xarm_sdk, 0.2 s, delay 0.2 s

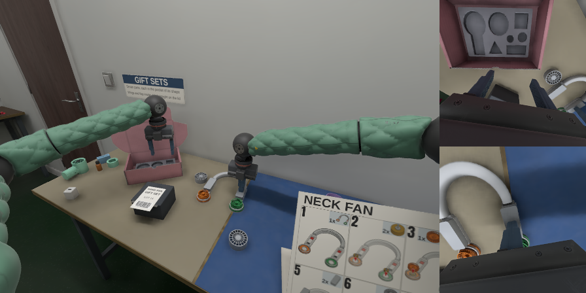R 742 190 39, 0 0 -100, 3 -100 0, 0. L 718 558 149, 0 0 -100, 45 -89 0, 76. Base. Camera 144 41 553, 82 34 -46, 38 -92 0
right.set_servo_cartesian([741.7, 190.4, 38.7, -179.9, -0.2, 1.8])
right.set_gripper_position(0)
left.set_servo_cartesian([717.5, 557.8, 148.7, -179.9, 0.0, 27.0])
left.set_gripper_position(591)
base.move(0.0, 0.0, 0.0)

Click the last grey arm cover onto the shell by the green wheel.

right.set_servo_cartesian([741.5, 189.9, 16.6, -180.0, 0.1, 1.8])
right.set_gripper_position(4)
left.set_servo_cartesian([718.2, 558.2, 148.0, -179.9, 0.1, 27.0])
